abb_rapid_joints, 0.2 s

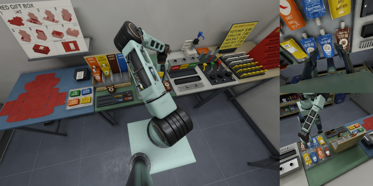R joints -20 66 -55 97 -129 -62 -55, 456 -154 82, -24 0 -97, 2 -100 0, 67. Torso joints 438. Base. Camera -15 122 758, 49 -10 -87, -20 -98 0
MoveAbsJ [-20.1,65.7,-54.6,97.2,-128.8,-62.4,-55.1], vmax, fine, tool0;
g_MoveTo 66.8;
Set_torso [438.2];
Set_base [0.0,0.0,0.0];

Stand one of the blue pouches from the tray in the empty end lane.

MoveAbsJ [-19.9,69.2,-53.6,97.1,-126.9,-61.3,-56.3], vmax, fine, tool0;
Set_base [0.0,0.1,0.0];
